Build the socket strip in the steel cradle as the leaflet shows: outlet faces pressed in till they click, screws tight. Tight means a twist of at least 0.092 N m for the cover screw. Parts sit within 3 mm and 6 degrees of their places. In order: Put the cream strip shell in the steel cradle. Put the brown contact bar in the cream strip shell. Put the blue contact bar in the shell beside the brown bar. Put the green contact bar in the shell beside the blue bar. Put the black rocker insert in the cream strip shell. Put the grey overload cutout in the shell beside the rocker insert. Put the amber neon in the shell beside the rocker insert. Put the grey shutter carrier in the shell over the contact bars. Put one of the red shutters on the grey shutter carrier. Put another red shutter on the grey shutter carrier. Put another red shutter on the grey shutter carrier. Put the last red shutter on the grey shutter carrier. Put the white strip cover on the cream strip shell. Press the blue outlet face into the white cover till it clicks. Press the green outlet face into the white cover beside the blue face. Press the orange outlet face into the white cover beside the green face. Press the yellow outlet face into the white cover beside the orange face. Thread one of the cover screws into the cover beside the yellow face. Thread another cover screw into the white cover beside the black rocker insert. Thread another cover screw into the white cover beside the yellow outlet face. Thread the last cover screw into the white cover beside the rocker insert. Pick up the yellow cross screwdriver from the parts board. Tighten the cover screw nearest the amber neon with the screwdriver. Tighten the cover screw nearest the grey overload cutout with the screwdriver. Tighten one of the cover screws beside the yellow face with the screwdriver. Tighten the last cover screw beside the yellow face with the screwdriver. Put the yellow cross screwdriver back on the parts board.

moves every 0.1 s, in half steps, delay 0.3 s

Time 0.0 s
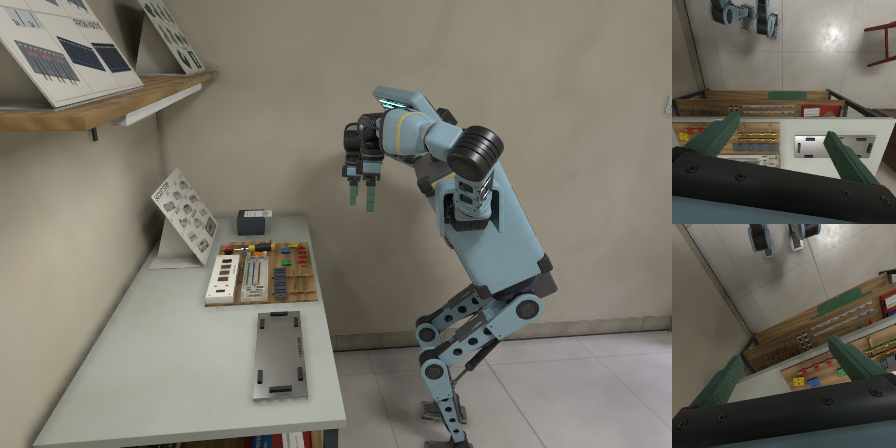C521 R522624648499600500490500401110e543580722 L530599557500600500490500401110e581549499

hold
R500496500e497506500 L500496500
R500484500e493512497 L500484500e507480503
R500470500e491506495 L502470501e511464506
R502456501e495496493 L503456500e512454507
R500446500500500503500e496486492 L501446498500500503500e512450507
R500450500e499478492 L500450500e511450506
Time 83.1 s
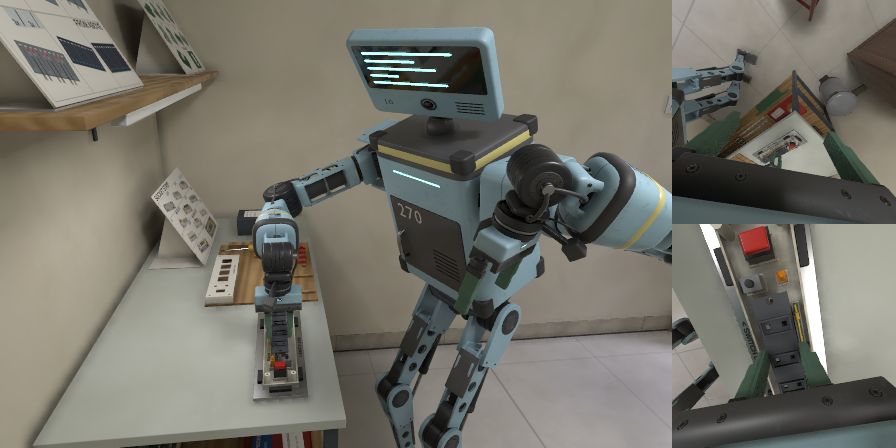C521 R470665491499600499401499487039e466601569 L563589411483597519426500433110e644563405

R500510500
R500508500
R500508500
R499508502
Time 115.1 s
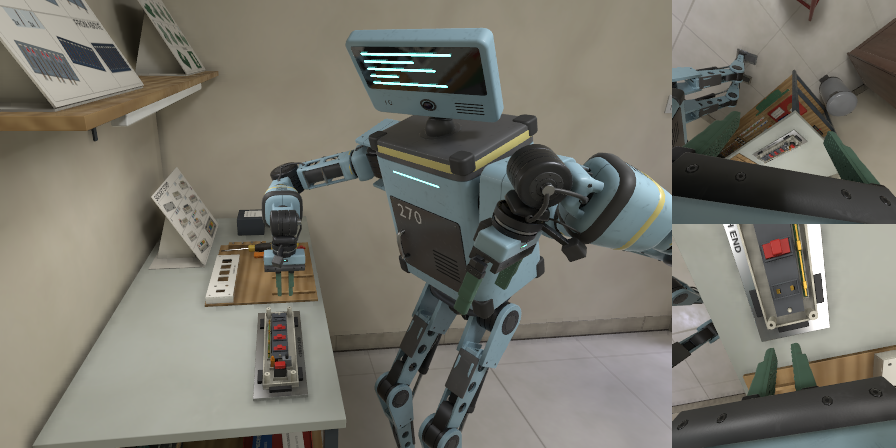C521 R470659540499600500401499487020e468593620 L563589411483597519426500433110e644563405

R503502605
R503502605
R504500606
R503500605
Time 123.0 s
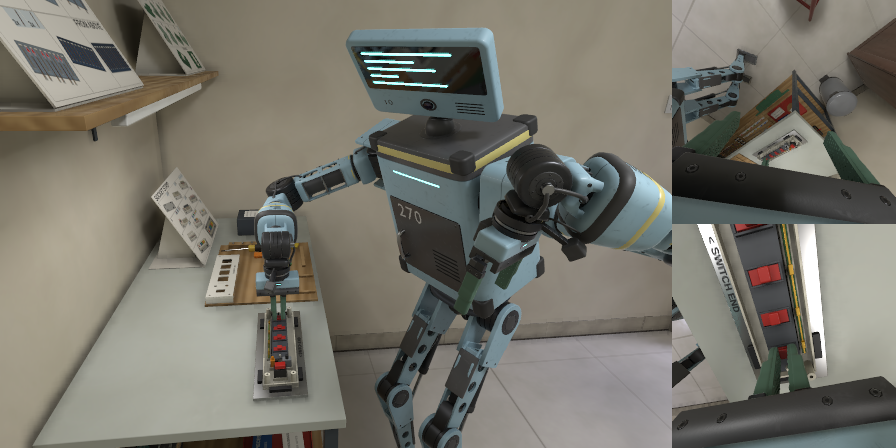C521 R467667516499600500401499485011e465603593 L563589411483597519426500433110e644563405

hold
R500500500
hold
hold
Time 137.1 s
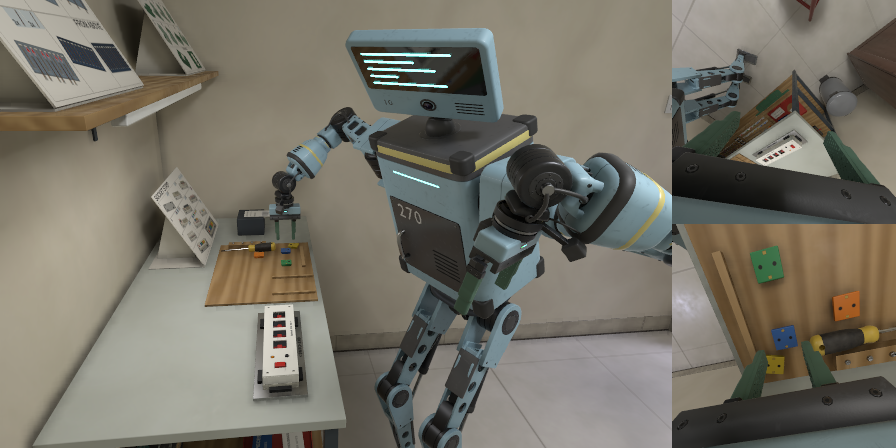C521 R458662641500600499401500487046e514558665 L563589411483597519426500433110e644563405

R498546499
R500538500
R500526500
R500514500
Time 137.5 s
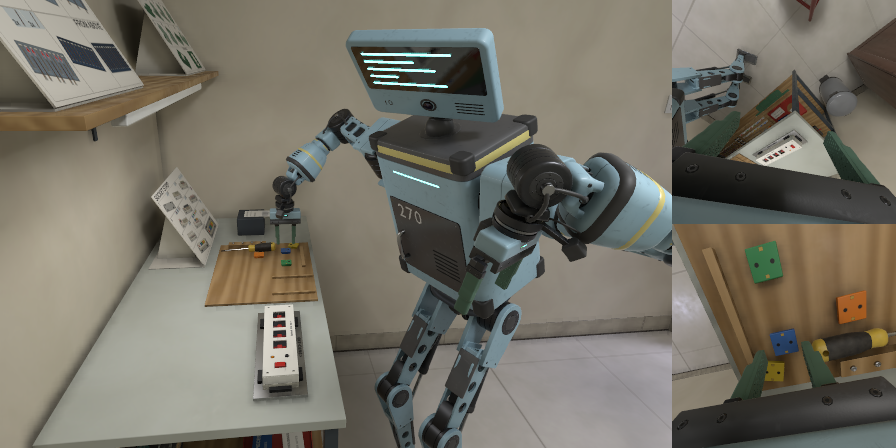C521 R458669641499600499401499488046e510561664 L563589411483597519426500433110e644563405

hold
hold
R500498500500500500460
R500500500500500500460
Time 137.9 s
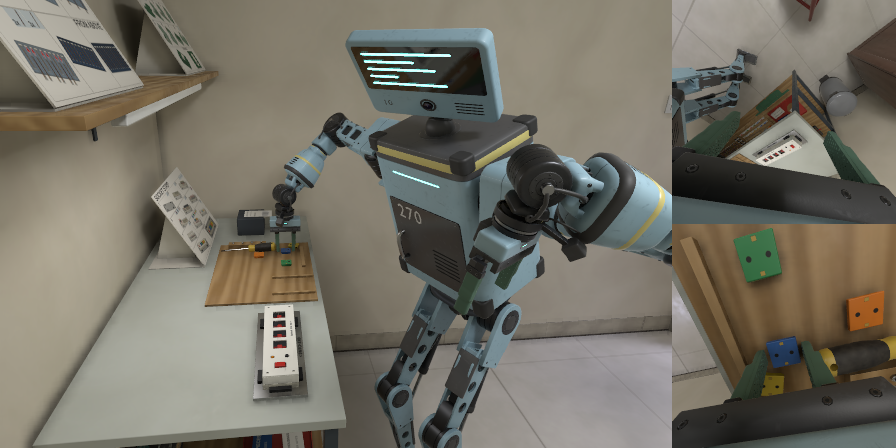C521 R458674641499600499401499488046e508563663 L563589411483597519426500433110e644563405

R500500500500500500463
hold
hold
hold
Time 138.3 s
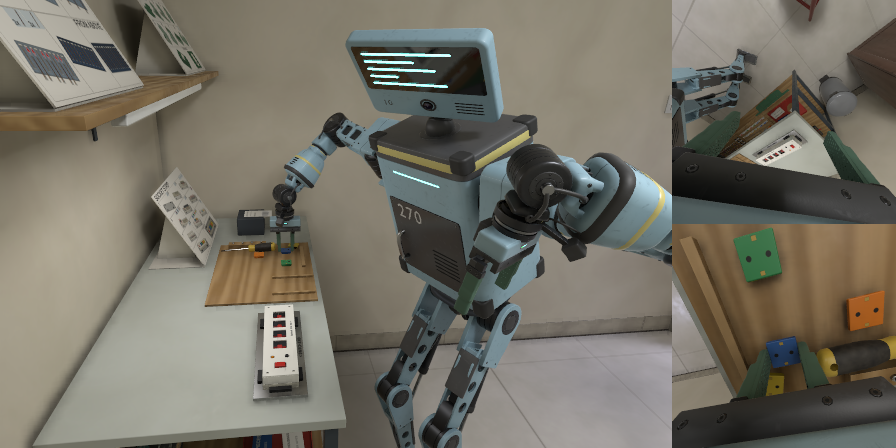C521 R458674641499600499401499488036e508563663 L563589411483597519426500433110e644563405

R500480500
R501458498
R502436488
R503426474e534478509
R505450440
R507482408
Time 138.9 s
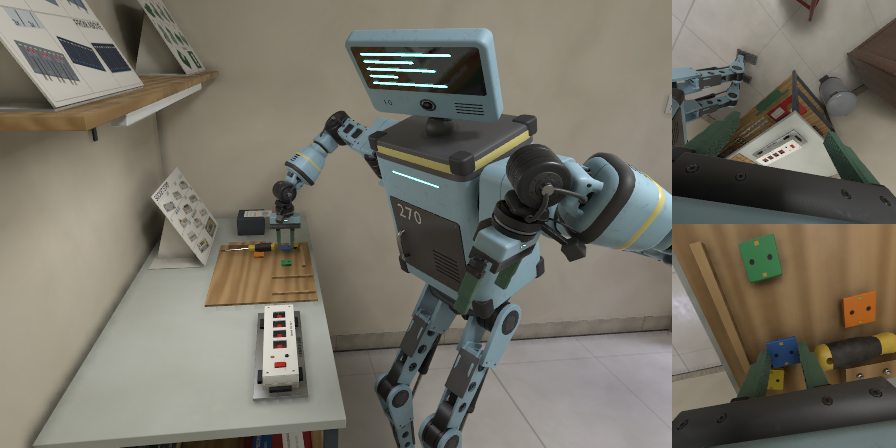C521 R458667641499600499401499488036e512559664 L563589411483597519426500433110e644563405

R507500395499500502500
R506502394
R508502394
R510504395497500500500
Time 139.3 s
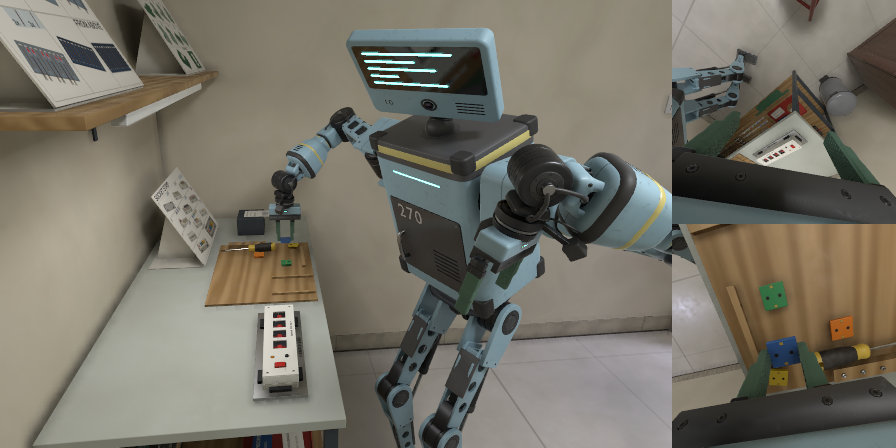C521 R459658625499600499401499488036e510560664 L563589411483597519426500433110e644563405

R510504395
R508502394499498502500
R507502393
R508502394499500502500
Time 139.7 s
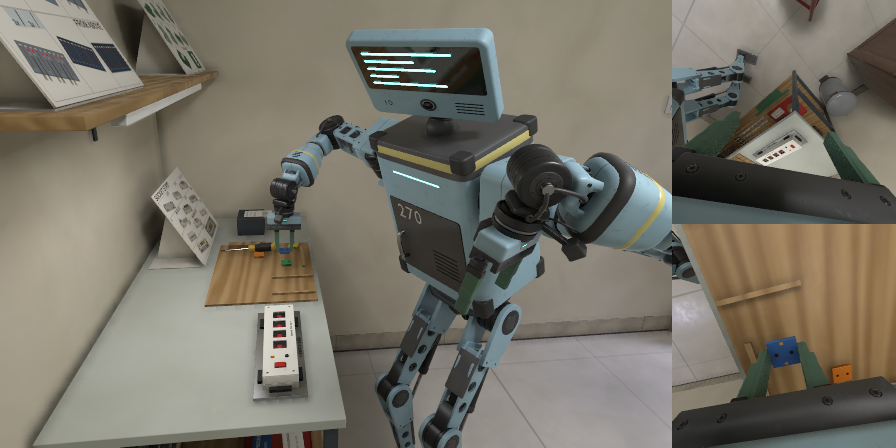C521 R462659602498600497401498488036e499568659 L563589411483597519426500433110e644563405

R508502394
R507502395496500502500e440550434
R507502395e441544427
R508502394e443544418
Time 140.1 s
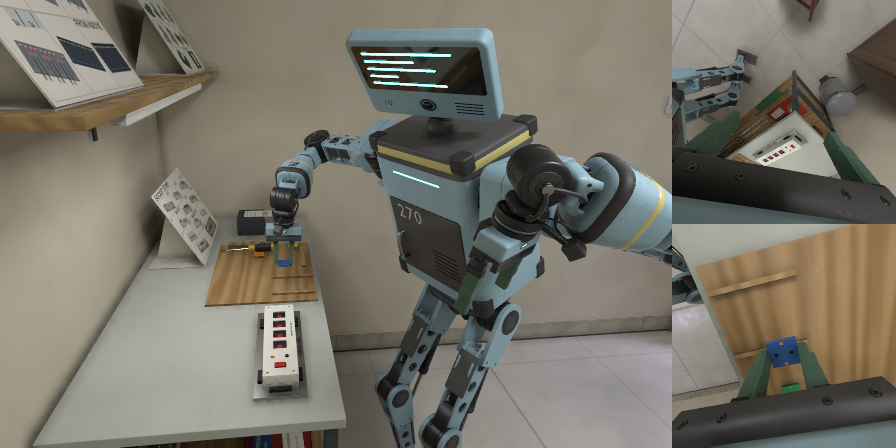C521 R464659578497600497401497487036e485581648 L563589411483597519426500433110e644563405

R510504395
R508502394499500502500
R508502394
R508502394499500502500
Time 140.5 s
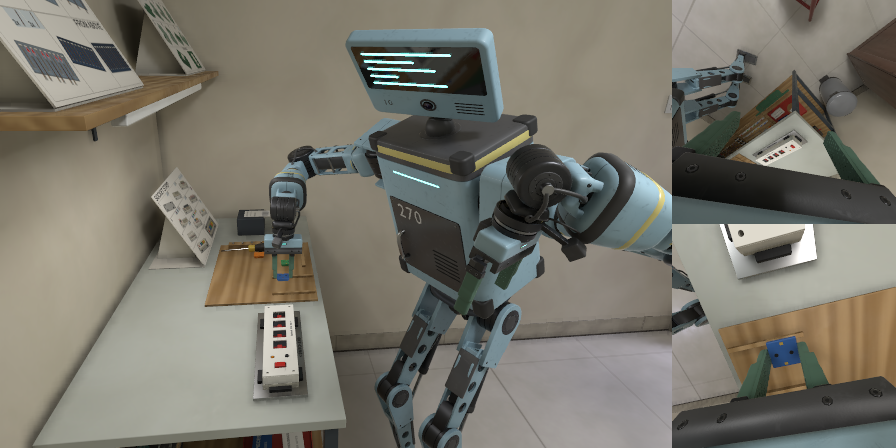C521 R465659554497600495401496487036e473591631 L563589411483597519426500433110e644563405

R507502395496500502500
R507502395
R508502394
R508502394499500502500e493510394
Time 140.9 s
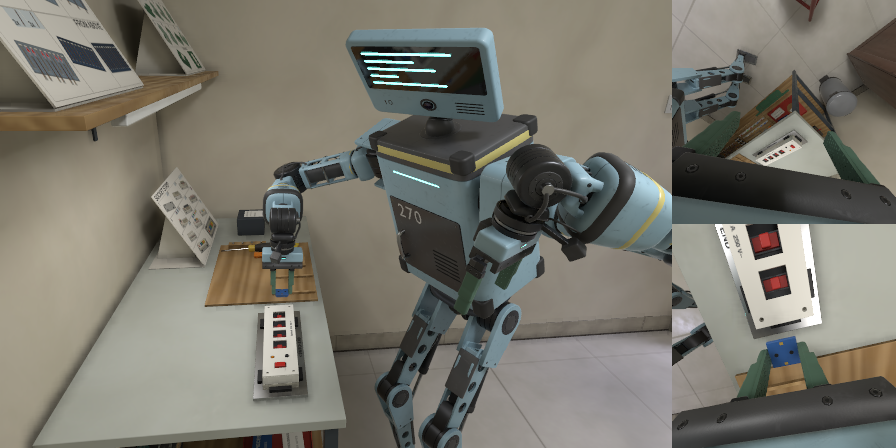C521 R468660531496600495401495487036e466599609 L563589411484597519426500433110e644563405

R510502395
R510500395
R509502399497500500500
R507502408496500502500
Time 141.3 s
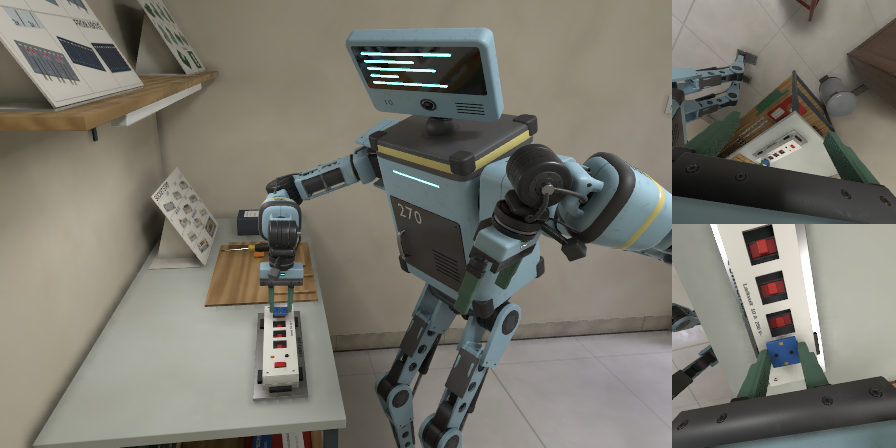C521 R469660507495600494401494488036e464602585 L563589411483597519426500433110e644563405

R504500431
R502500456
R502500478
hold
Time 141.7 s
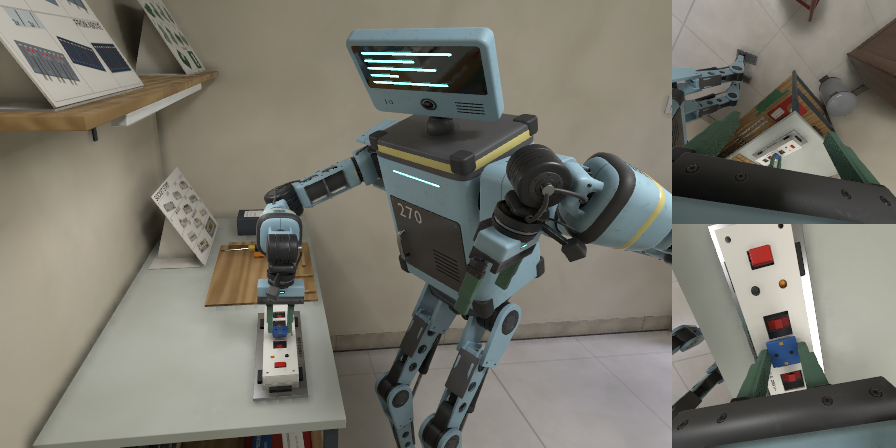C521 R471660486495600492401494488036e467603566 L563589411484597519426500433110e644563405

hold
hold
R500506500
R500512503
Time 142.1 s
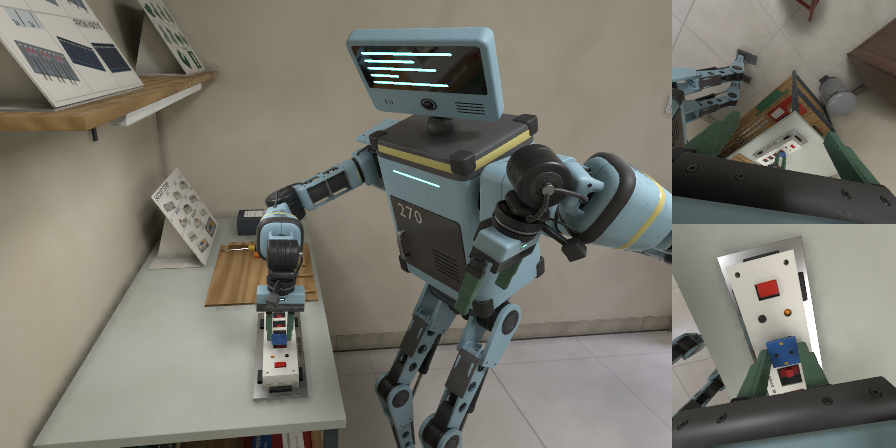C521 R472660482494599492401493488036e468603564 L563589411483597519426500433110e644563405

R500514503
R499510502
R503506503
R506502505
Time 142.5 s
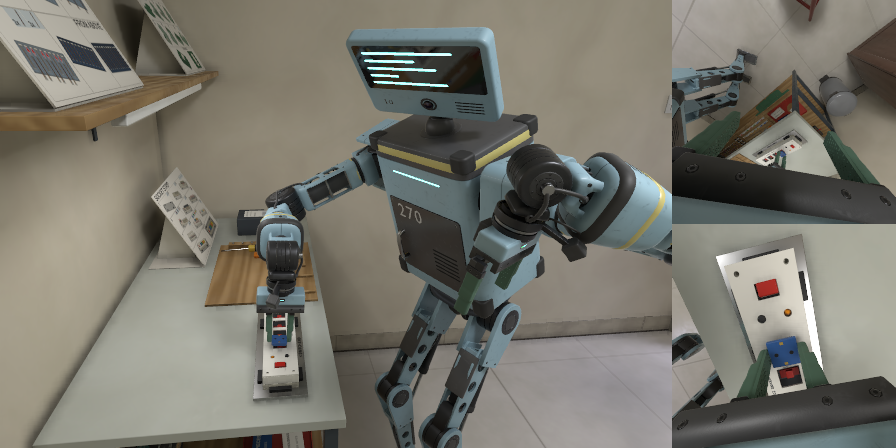C521 R472662482494600492401493488036e468604564 L563589411483597519426500433110e644563405

R505504504507500495500
R500504500513498490500
R498502499512498492500
R497502497
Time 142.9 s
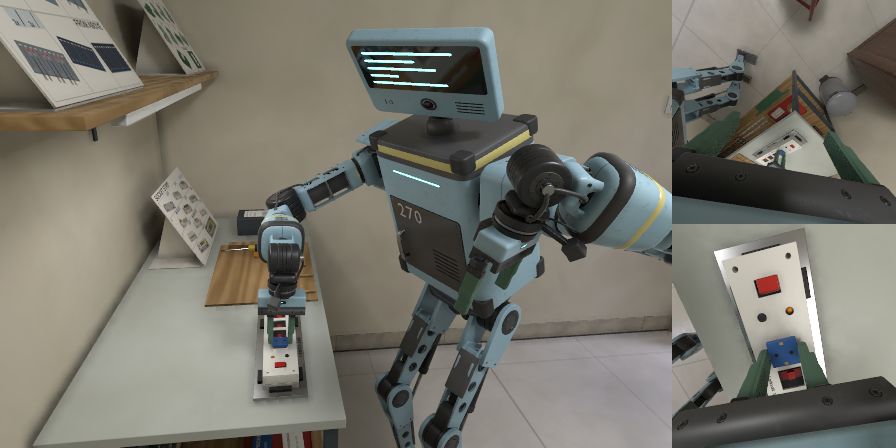C521 R472663483495600492401494488036e469604564 L563589411483597519426500433110e644563405

hold
hold
hold
hold
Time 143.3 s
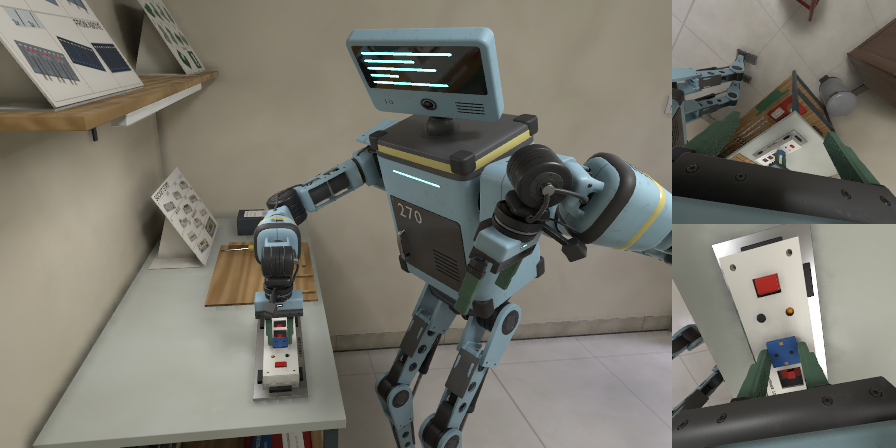C521 R472664482499600499401499487036e469604561 L563589411483597519426500433110e644563405

R500506500
R500512500
R500518500
R500522500
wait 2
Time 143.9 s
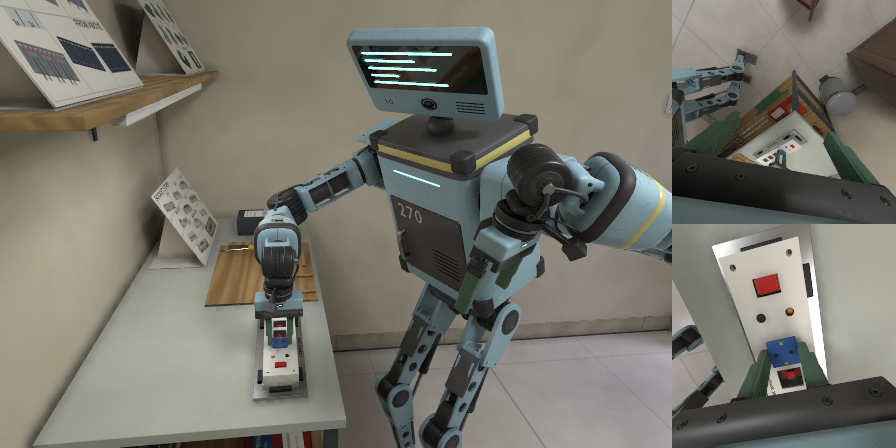C521 R472664482499600498401499487036e470604561 L563589411483597519426500433110e644563405

R498514499
R498508499
R498504499
R498500499
hold
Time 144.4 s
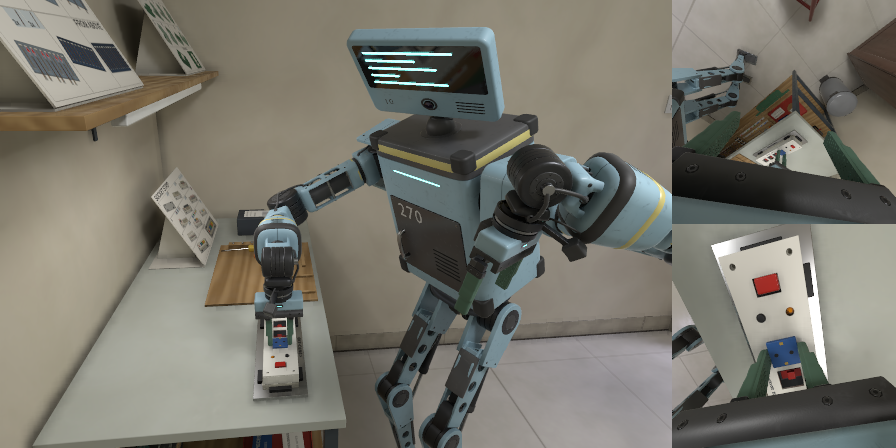C521 R472664482499600499401499487036e470604561 L563589411483597519426500433110e644563405

hold
R498500499500500500510
R500500500500500500506
hold
hold
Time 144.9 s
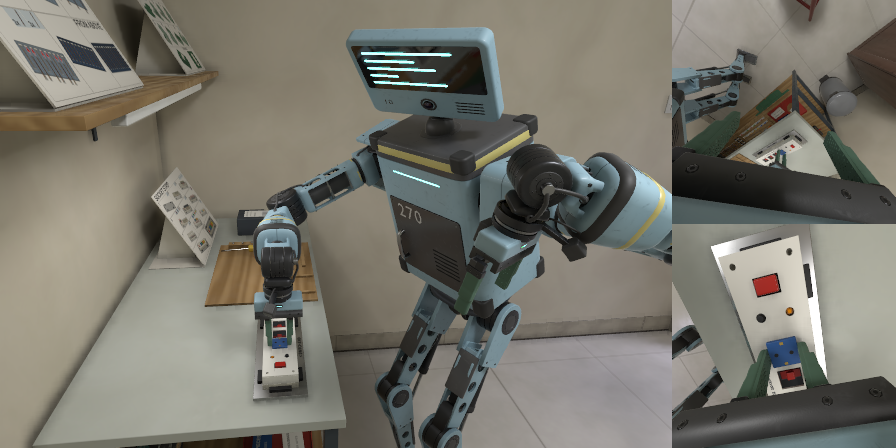C521 R472664482499600499401499487043e470604561 L563589411483597519426500433110e644563405

R499490502
R499472504
R497470526500500500503
R495486563
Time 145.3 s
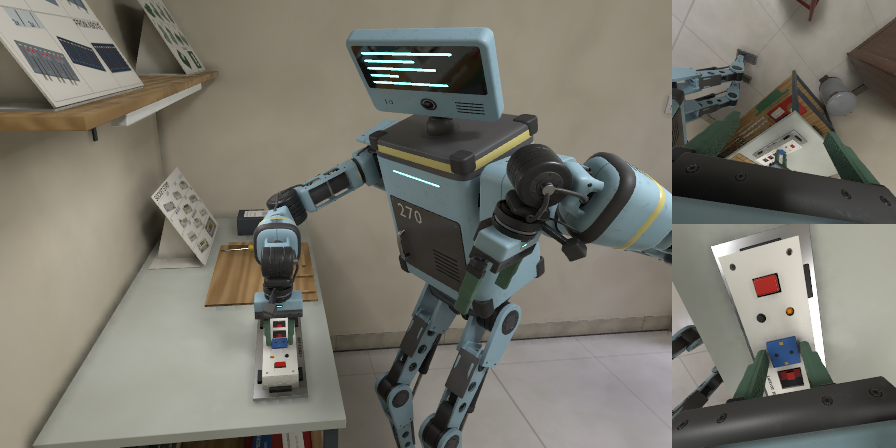C521 R472663482499600499401499487042e469604561 L563589411483597519426500433110e644563405

R492500593
R493502605
R493502607
R492502606
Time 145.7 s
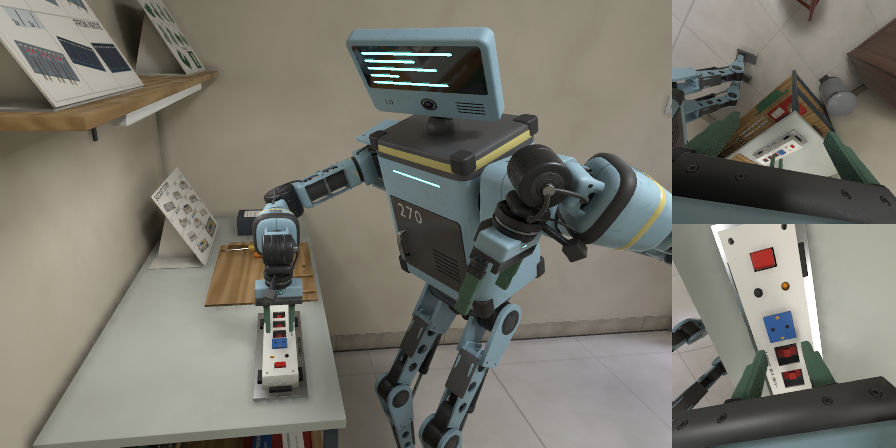C521 R471659495499600499401499487045e465602573 L563589411483597519426500433110e644563405

R492504606
R493504607
R492502606
R493502605
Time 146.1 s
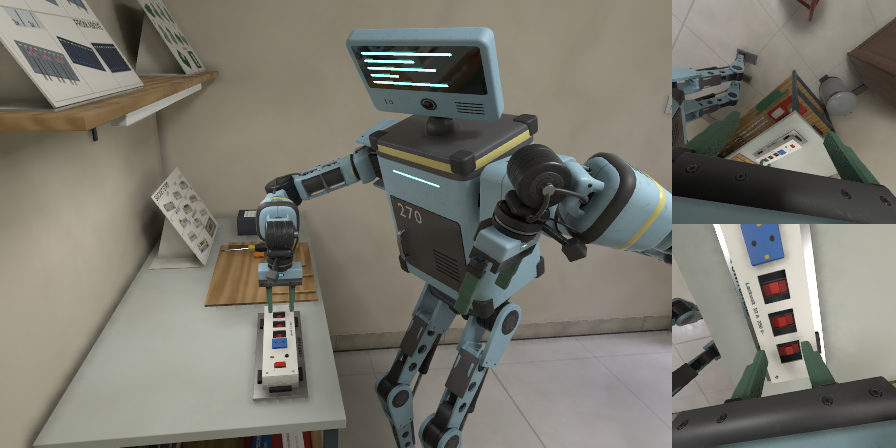C521 R469660519499600498401499487045e464601597 L563589411483597519426500433110e644563405

R493502605
R493504607
R492502606
R493502605
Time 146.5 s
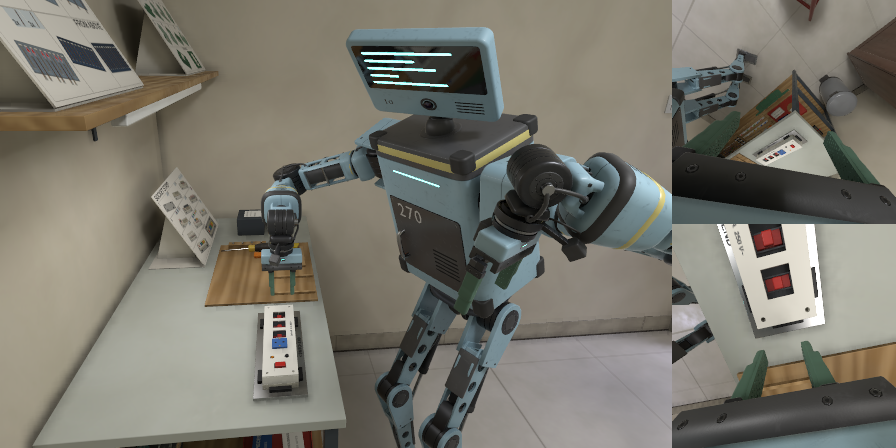C521 R467660542499600498401499487045e469596620 L563589411483597519426500433110e644563405

R493502605
R493502607
R493502607
R493502605
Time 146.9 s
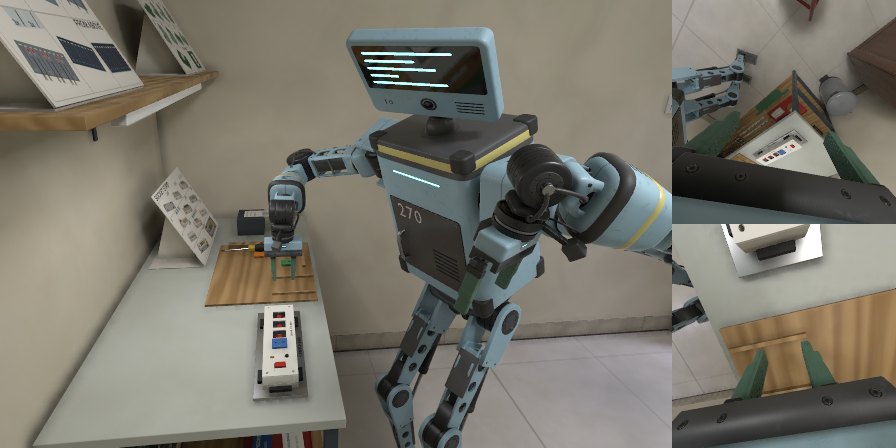C521 R465661566499600498401499487045e479587641 L563589411483597519426500433110e644563405

R493502605
R492502606
R493502602
R494502597e551460529
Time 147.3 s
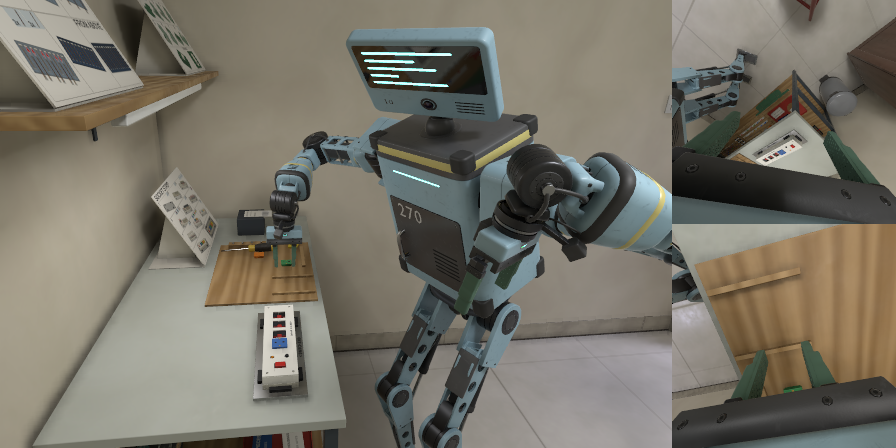C521 R464662590499600498401499487045e493574655 L563589411483597519426500433110e644563405

R495502583
R495500557
R498502534
hold
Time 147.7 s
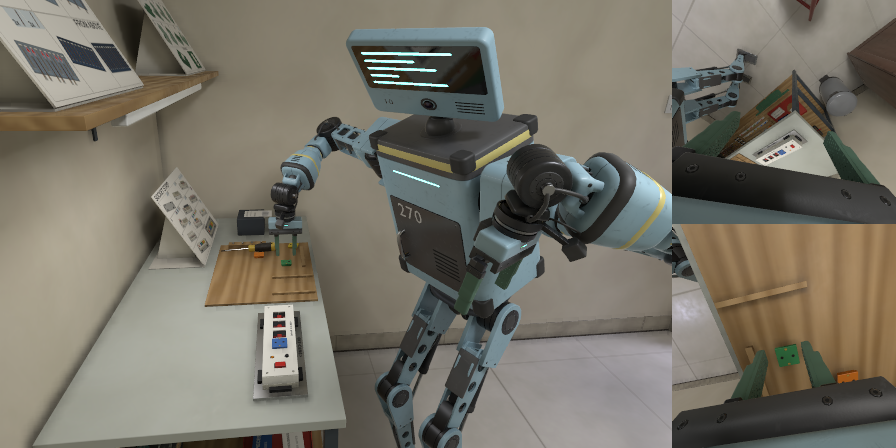C521 R462662611499600498401499487045e504564662 L563589411483597519426500433110e644563405

R500500503
hold
hold
R500512497
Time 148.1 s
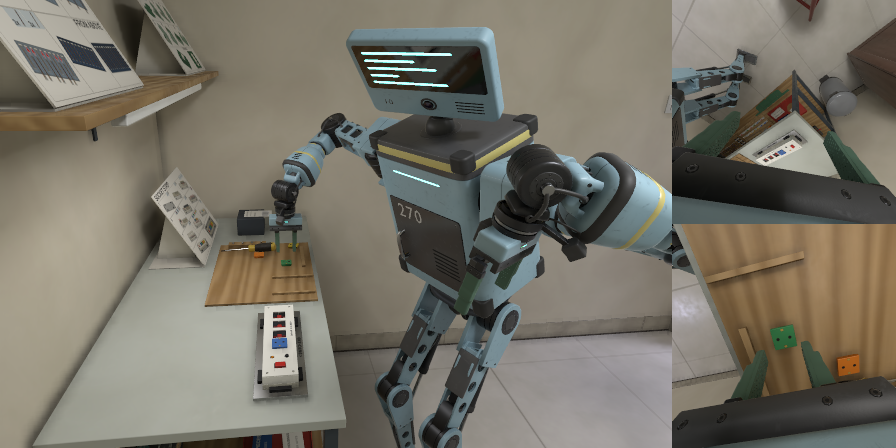C521 R462662615499600499401499487045e506563662 L563589411483597519426500433110e644563405

R499528494502502501500
R501540496
R501544498
R500536500
R500524500
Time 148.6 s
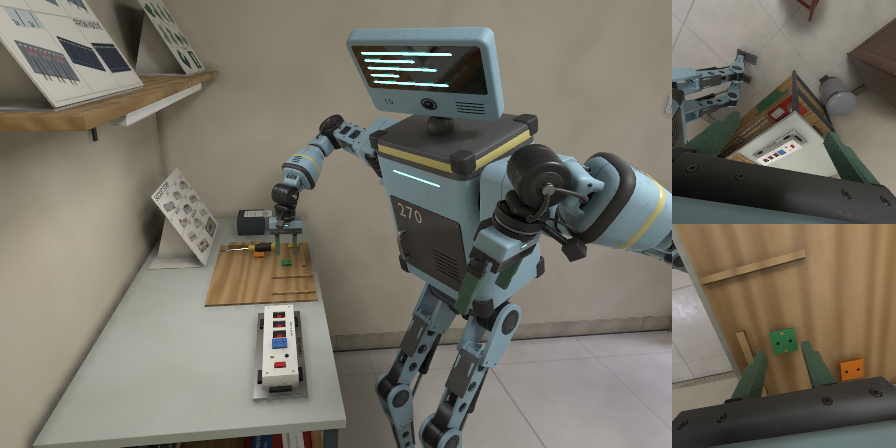C521 R462668615499600499401499488045e503565661 L563589411483597519426500433110e644563405

R500514500
hold
hold
R500498500500500500460
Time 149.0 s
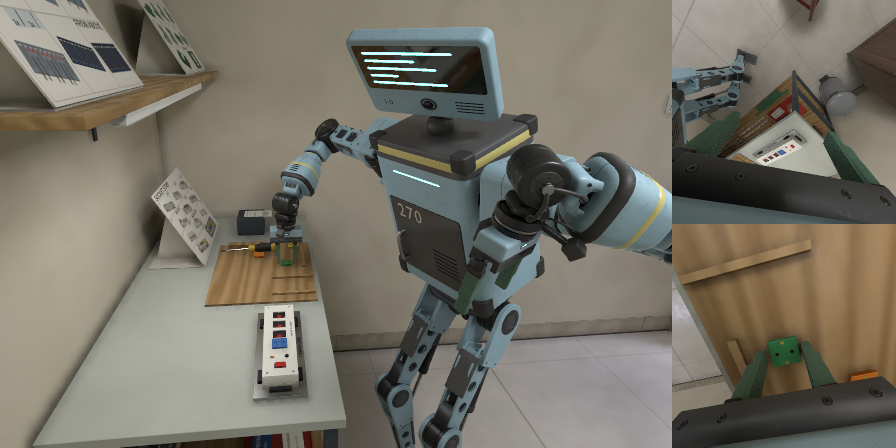C521 R462674615499600499401499488045e500568660 L563589411483597519426500433110e644563405

R500498500500500500460
R500500500500500500461
hold
hold
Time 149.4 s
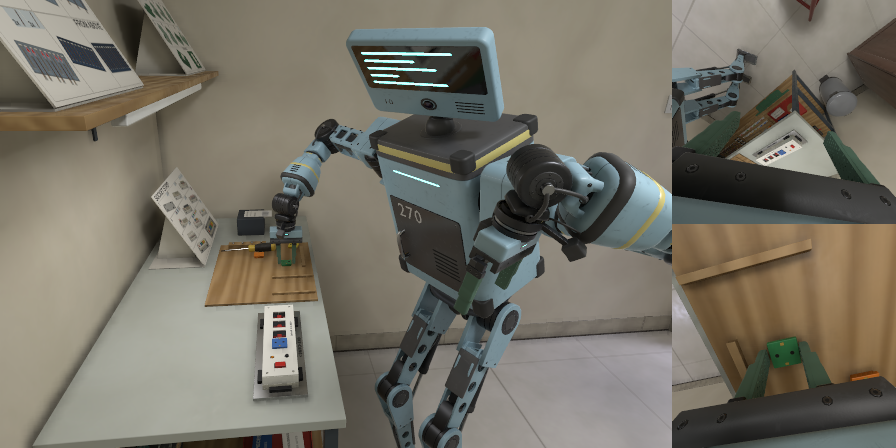C521 R462673615499600499401499488036e500568660 L563589411483597519426500433110e644563405

hold
R500480500
R500458497
R500436490
R503426477
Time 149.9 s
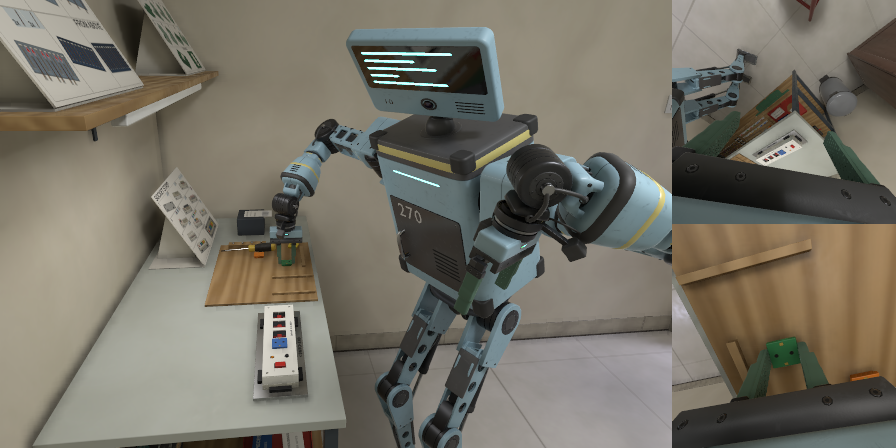C521 R462672615499600499401499488036e501567660 L563589411483597519426500433110e644563405

R504450444501500498500
R506484413
R506500397501500498500
R506502394501500498500
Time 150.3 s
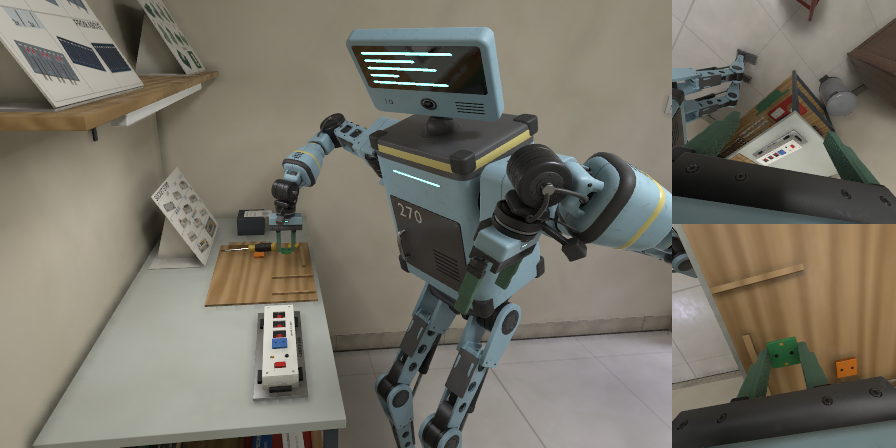C521 R462658608499600499401499488036e504564661 L563589411483597519426500433110e644563405

R507504395501500498500
R507504395501500498500
R506502397e436558430
R506502397501500498500e438550424
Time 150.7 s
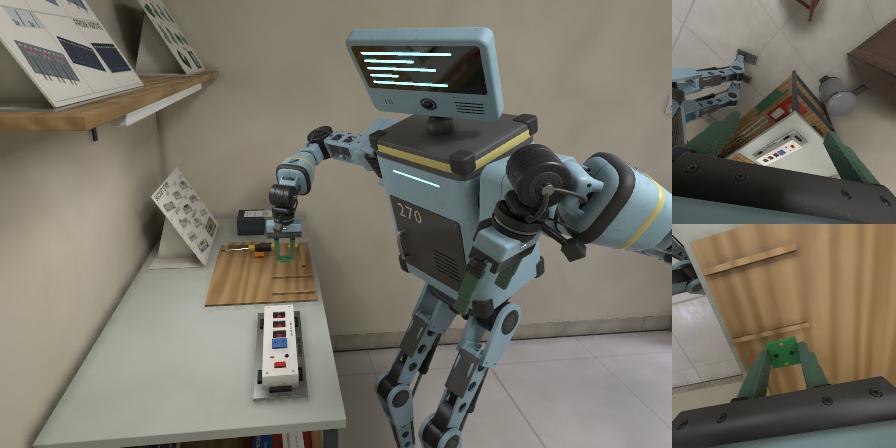C521 R464659585501600501401501488036e490576653 L563589411483597519426500433110e644563405

R506502397e441550417
R509504397501498498500e448548412
R509504397e453544406
R506500394500500500500e459536401
